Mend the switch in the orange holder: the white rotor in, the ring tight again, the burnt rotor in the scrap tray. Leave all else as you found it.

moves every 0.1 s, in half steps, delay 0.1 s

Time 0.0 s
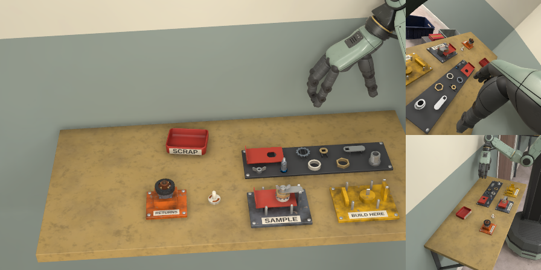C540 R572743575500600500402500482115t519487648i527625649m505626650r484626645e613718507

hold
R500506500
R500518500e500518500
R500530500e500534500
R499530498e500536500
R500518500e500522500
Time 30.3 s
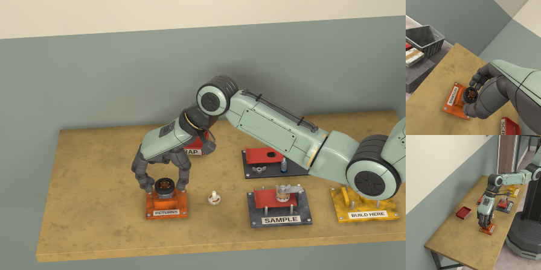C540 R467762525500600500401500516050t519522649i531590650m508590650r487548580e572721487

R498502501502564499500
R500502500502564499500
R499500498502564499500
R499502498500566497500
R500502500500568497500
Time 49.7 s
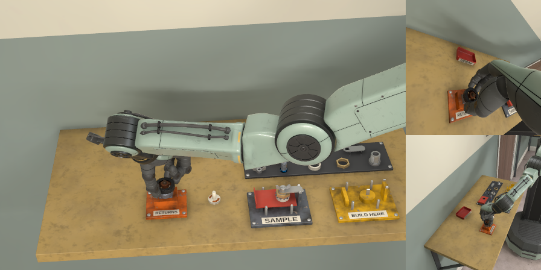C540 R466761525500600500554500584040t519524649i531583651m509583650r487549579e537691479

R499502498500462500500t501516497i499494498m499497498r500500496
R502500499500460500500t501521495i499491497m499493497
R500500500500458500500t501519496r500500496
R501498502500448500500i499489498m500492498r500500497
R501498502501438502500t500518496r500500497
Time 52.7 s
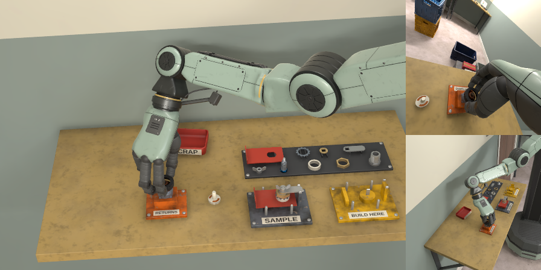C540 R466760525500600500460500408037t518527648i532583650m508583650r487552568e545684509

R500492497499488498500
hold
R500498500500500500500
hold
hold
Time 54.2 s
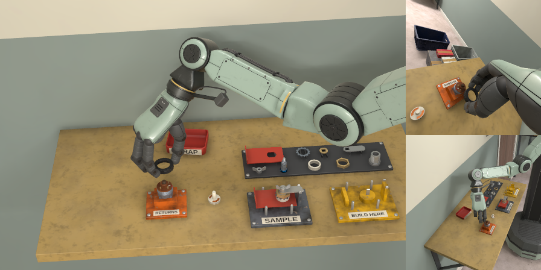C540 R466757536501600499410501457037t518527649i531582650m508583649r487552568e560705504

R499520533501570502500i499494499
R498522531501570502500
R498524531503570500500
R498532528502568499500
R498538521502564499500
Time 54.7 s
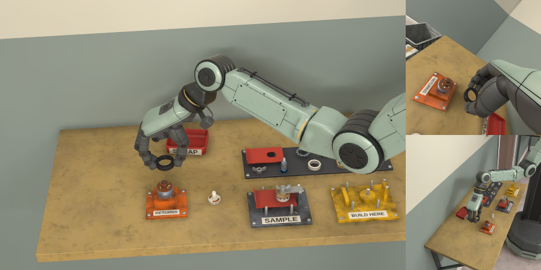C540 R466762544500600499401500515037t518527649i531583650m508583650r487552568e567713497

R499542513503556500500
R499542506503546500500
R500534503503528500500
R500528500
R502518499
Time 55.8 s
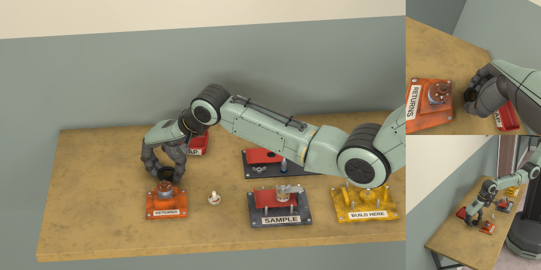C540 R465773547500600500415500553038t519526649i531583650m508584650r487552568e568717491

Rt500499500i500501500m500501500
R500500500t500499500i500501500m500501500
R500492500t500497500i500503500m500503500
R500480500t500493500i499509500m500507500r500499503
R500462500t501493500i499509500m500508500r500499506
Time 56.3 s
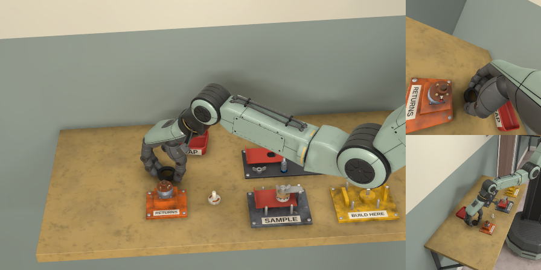C540 R465773547500600500415500553042t519525649i531585650m508586650r487552568e568717491

R500452500t501496500m500505500r500499506
R500458500r500499507
R500472500r500499506
R500486500i500499500r500498505
hold
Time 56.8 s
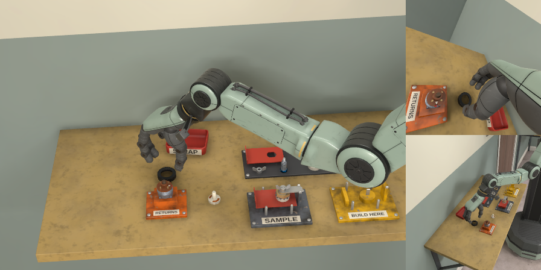C540 R466763547500600500415499553056t519519649i531594650m508593650r487550577e568717491

hold
hold
Rt500497501i499505501m499495498
Rt500487502i496515502m498476485
Rt500477501i492525500m498466466
Rt500474498i493524497m500467450
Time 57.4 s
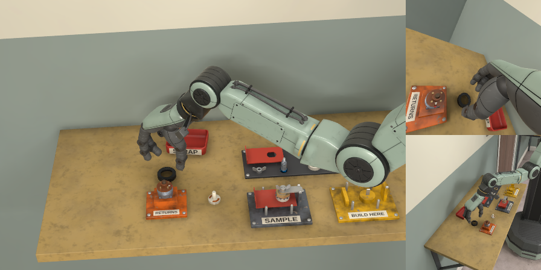C540 R466762547500600500415500553064t519506651i527609652m507570634r487548579e567716492

Rt500481497i493516496m501483457
Ri497507497m501494479
Ri497505498m501498492
Ri499503499m500500496
Rt500505501i499499500
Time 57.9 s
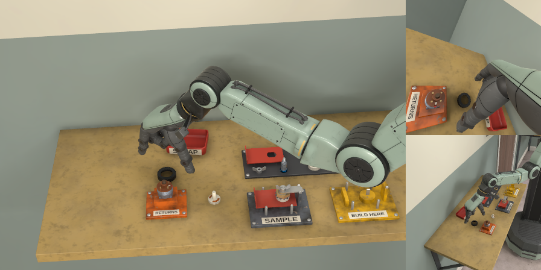C540 R466762547500600500415500553080t519487648i520621650m508552593r487548579e567716492

R499500498t500508501i499495500
R499498496t500511501i500491501
R500498490t500511500i500490500
R502498486t500511500i500490500
R501496482t500511500i500490500
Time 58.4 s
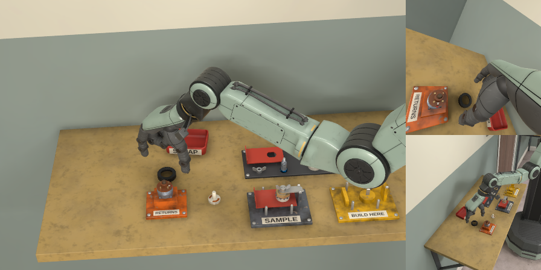C540 R466762545500600500415500553060t520503649i520610650m508553590r487548579e568717491

R499494476t500509498i500490497
R500496470t500510492i500489491
R501494464t501511485i501489486
R502494462t502510482i502491484
R501492457t501505490i501497492
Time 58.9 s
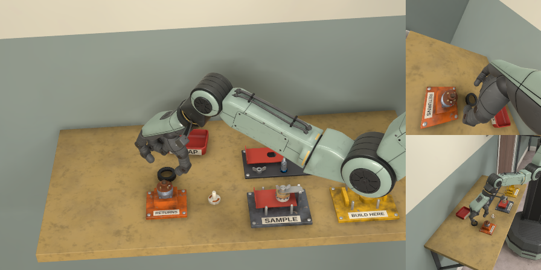C540 R466761538500600500415499553035t520519638i520593638m508553590r487548579e569719487

R501492457t501504494i501497495
R502494459t501504497i500500503m500500499
R502500466t500500499i500501500m501500500
R500508473t499498502i500500499
R500516483t499500502i500497497m500500499r500500499
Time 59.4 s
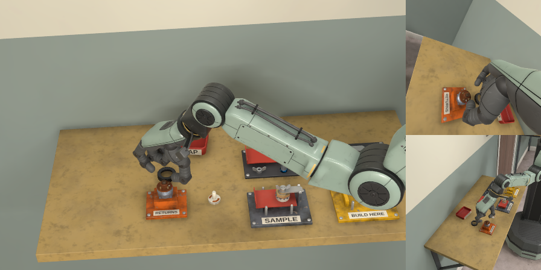C540 R467760527500600501415499553029t522524629i521591633m508553589r487548579e572722482

R500520493t500504501i501494498m500499496r500500496
R500520500t501506499i501494498
R500518500t501500498i500501499m500500502r500500502
R500510500
R500506500
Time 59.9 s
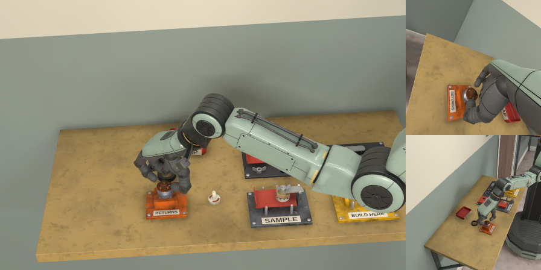C540 R466765526500600500415500553025t522525629i522587630m508552589r487548579e573723481

hold
Rt500499500
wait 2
Rt500503500i500498500
Rt500505500i500495501
hold
Rt500504500i500495500
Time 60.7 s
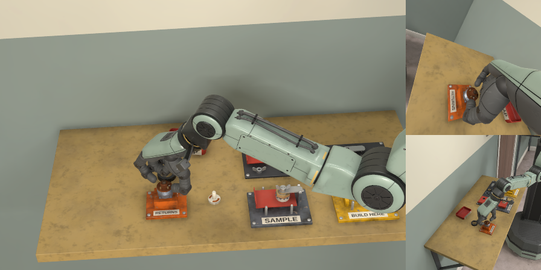C540 R466765526500600500415500553022t522528629i522585631m508553590r487548580e573723481

Ri501494500
Rt500502500i501494500
Rt500502500i501495500
Rt500503500i500495500
Rt500499499i500499499
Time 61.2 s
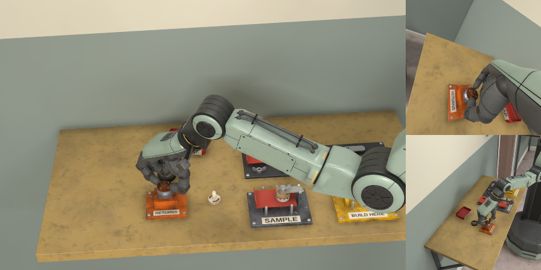C540 R466765526500600500415500553016t522531629i523578631m508553590r487548580e573723481

Rt500501498i500497498m500500497r500501497
R500496500m500499496r500500496
R500486500t501503499i501496499
R500474500m500500496r500500497
R500460500500502500500m500500496r500500497
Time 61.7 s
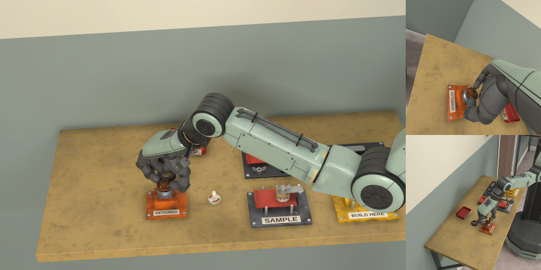C540 R466762526500600500415500553015t523531629i523578631m508552586r487548576e572723481

R489464495499508498500t500502499m500500496r500500497
R463486490499520498500t499502499m500500497r500501497
R442512485500528500500
R438526486500532500500
R442536485502534499500
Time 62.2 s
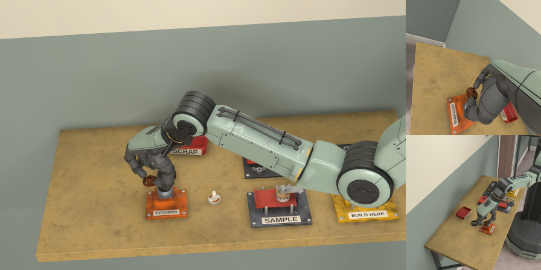C540 R456761523500600499427501569015t522531629i524578631m508552581r487550572e562717480

R448536486503532500500
R456534487501528502500
R461532491501524502500
R464532492501522502500m500501499r500501499
R474534494501518502500
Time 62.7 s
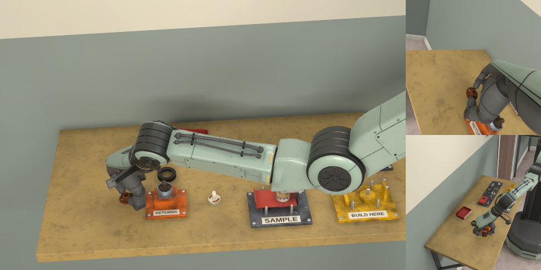C540 R444770520500600500448500585015t522531629i524578631m508552581r487550572e547704477

R486538495500514500500
R496536498500508500500
R499526498
R500516500
hold
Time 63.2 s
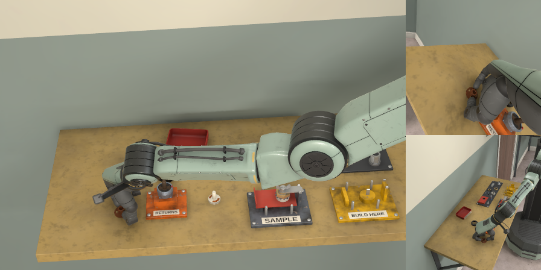C540 R442778519500600500453500588015t522531629i524578631m508553580r487551571e541698477

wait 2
Rt500501499i500498499
Rt500499500i500501500
hold
Ri500501500
R500498500t500498500i500502500
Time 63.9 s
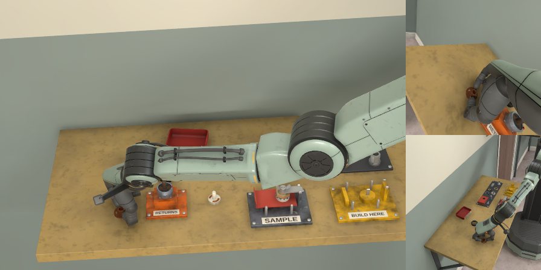C540 R442778519500600500453500588016t522530629i524579631m508553580r487551571e541698477

R500486500t500497500i500503500
R501474502t500494500i499507500m500500502r500499502
R511468502501494502500t500493501i499509500m500499506r500498505
R521466505501488502500t500496500m500500507r500499506
R528466507501486502500i499503499m500500506r500499506
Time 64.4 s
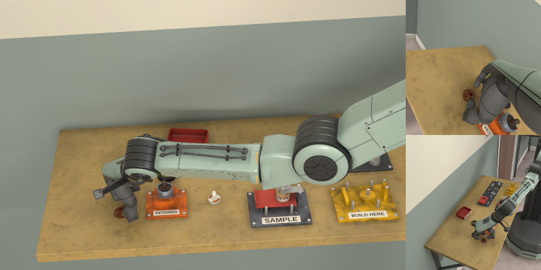C540 R443774520500600500452499587026t522525629i523586631m508553582r487549573e545702477

R530466508503484500500t500501499m500500504
R539470509503478500500
R545470511504474502500r500500501
R551470512504472502500
R557470513502470503500
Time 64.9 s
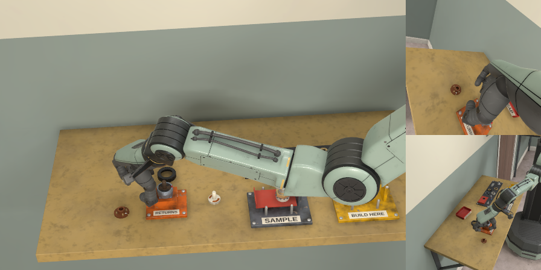C540 R454764522497600503434496575028t522524629i522589630m508552589r487548579e563717478

R567470518504466505500
R561484515502470503500
R533508508501482502500
R510520503500492500500
hold
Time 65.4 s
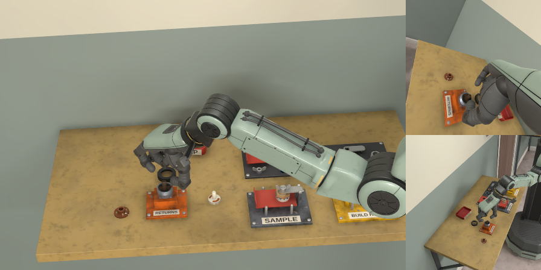C540 R466760526493600505419491558028t522524629i522589630m508552589r487549579e575725478

R498504501
R500500500500500500500
hold
R502504499t500504500i500497500
R499510498t500507500i501493500
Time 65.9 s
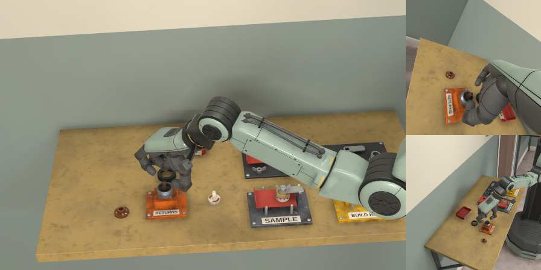C540 R466761526493600505418492557028t522524629i522589630m508552589r487549579e576725479

R499514498t500510500i501490500
R500512500t500505500i500499500
R500510500t500500499i500499499m500500498r500500498
Rt500495500i500499500m500500501r500500501
Rt500499500i500496500m500500501r500500501
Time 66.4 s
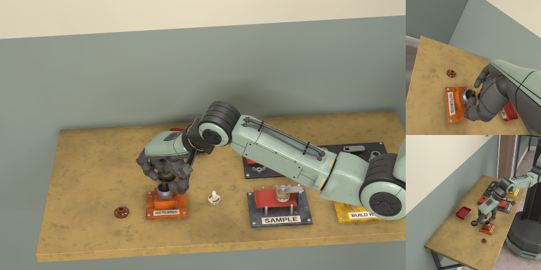C540 R466764526493600505418492557016t522532629i523583630m508552589r487549579e576725478

Rt500503501i500496501
Rt500504500i500496500
Rt500504500i500496500
Rt500504500i501495500
Ri501495500
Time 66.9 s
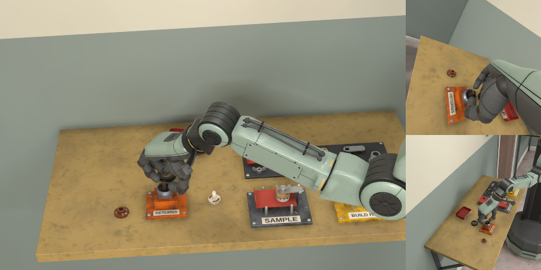C540 R466764526493600505418492557012t522533629i523577630m508552590r487549580e576725478

Rt500503500i501495500
Rt500503500i500495500
Rt500503499i500495500
Rt500503500i500495500
Rt500503500i501495500
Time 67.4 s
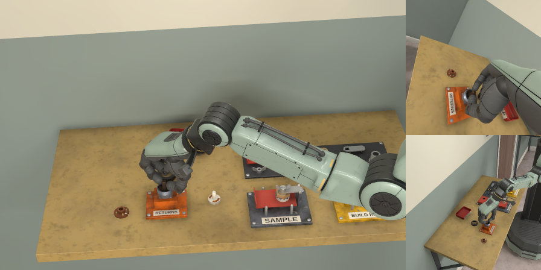C540 R466764526493600505418492557003t522538629i524569631m508552590r487549580e576725478

Rt500504500i501495500
Rt500505500i500499500
Rt500501499i500499499m500500499r500500499
Rt500502498i500497498m500500496r500500497
Rr500500496
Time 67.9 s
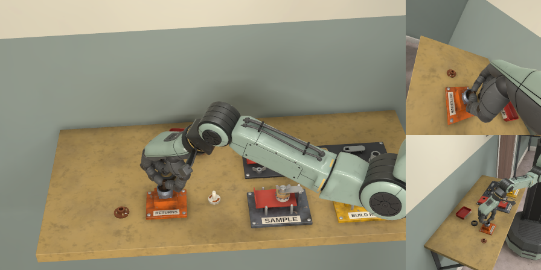C540 R466764526493600505418492557000t522541629i525566631m508552589r487549579e576725478

R500488500t501503498i501496498m500500496
R502476503t501504499m500500496r500500497
R507472527m500500496r500500497
R511478556500502500500m500500496r500500497
R516488583500506500500
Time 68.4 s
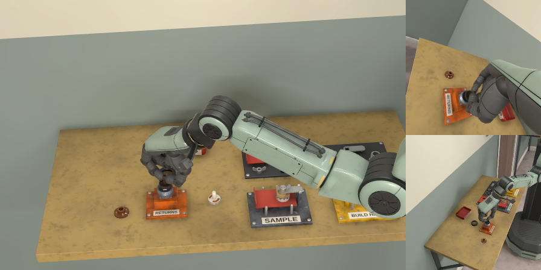C540 R467760530493600505418492557000t522541629i525565630m508553582r487549574e575724481

R520500599500506500500r500501498
R524506604500508500500
R524504607500508500500
R522506605500508500500
R522506605503508500500
